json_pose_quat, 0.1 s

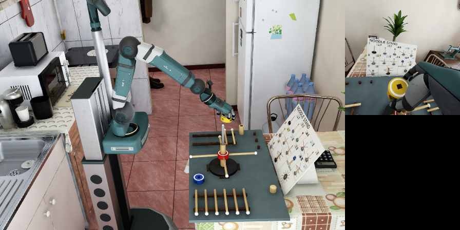R 569 41 299, 15 38 -91, 87 -49 -7, 35, tips 16 11 124, 15 79 125, 7 45 62. Base. Camera 531 -1474 1192, -13 86 -50, 99 11 -8
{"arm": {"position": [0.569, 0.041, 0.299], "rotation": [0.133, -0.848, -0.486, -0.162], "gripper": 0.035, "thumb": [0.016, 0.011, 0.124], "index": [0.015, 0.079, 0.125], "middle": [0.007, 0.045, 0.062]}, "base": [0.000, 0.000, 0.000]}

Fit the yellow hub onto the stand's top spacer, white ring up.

{"arm": {"position": [0.552, 0.004, 0.312], "rotation": [0.117, -0.865, -0.432, -0.226], "gripper": 0.020, "thumb": [0.017, 0.023, 0.123], "index": [0.016, 0.068, 0.123]}}
